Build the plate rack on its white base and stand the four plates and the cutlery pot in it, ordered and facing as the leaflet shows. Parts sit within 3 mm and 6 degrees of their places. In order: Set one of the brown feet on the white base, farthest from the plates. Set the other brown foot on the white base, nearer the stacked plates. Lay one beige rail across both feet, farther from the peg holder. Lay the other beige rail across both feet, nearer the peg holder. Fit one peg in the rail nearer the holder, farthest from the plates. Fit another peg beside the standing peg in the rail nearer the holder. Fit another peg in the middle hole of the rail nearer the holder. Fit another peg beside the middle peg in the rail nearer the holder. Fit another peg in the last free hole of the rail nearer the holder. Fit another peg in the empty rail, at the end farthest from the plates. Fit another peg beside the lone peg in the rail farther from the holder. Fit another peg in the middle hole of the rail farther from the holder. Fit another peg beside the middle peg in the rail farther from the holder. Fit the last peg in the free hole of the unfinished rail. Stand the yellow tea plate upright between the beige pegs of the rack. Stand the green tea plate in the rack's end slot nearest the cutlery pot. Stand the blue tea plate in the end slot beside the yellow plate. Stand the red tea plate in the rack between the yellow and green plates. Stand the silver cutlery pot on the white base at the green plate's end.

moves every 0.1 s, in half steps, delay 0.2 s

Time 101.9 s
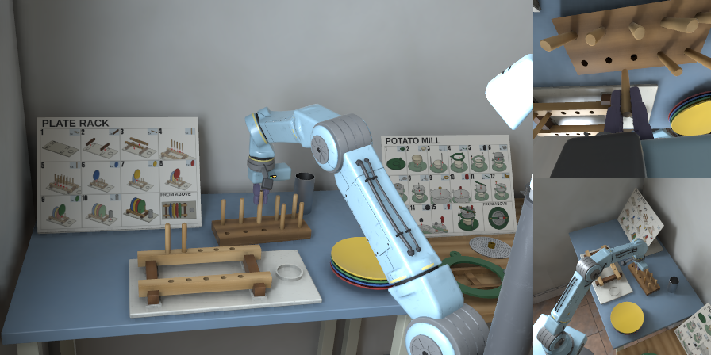C524 R504670586500600500592500539010e543599516

R437484428
R436484431
R435482430
R434484428
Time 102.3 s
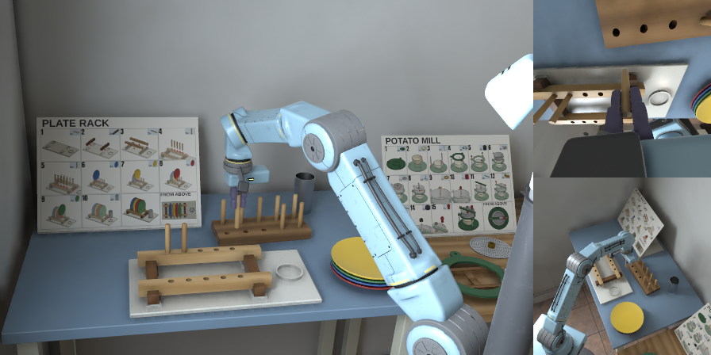C524 R490667570500600500592500539010e538595506

R439492432
R442502437
R458518455
R479532478
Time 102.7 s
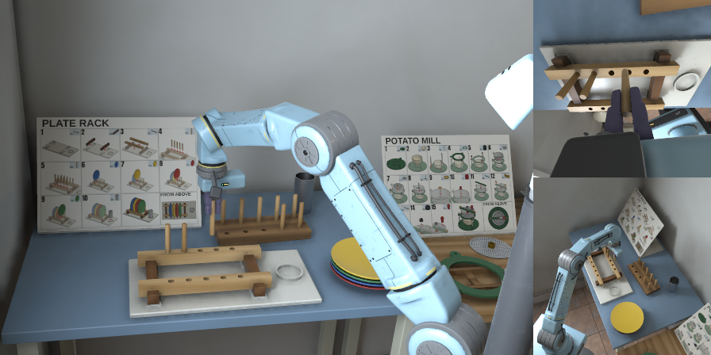C524 R475665553500600500592500540010e533594498

R494528494
R499512498
hold
hold
